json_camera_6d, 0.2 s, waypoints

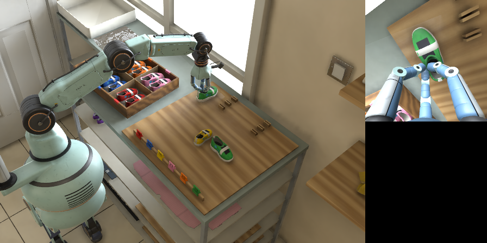R 85 -150 1926, 3 67 74, -28 72 -63, 2, tips 0 -9 146, 9 5 147, -6 2 146. Base. Camera 2144, 1 -70 -71
{"arm": {"position": [0.085, -0.150, 1.926], "rotation": [0.960, 0.184, -0.209, -0.277, 0.722, -0.634], "gripper": 0.002, "thumb": [0.000, -0.009, 0.146], "index": [0.009, 0.005, 0.147], "middle": [-0.006, 0.002, 0.146]}, "base": [0.000, 0.000, 0.000]}

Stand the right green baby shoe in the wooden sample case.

{"arm": {"position": [0.085, -0.166, 1.909], "rotation": [0.961, 0.179, -0.209, -0.272, 0.721, -0.638], "gripper": 0.000, "thumb": [0.000, -0.001, 0.142], "index": [-0.003, -0.002, 0.139], "middle": [0.005, -0.003, 0.139]}, "base": [0.000, 0.000, 0.000]}
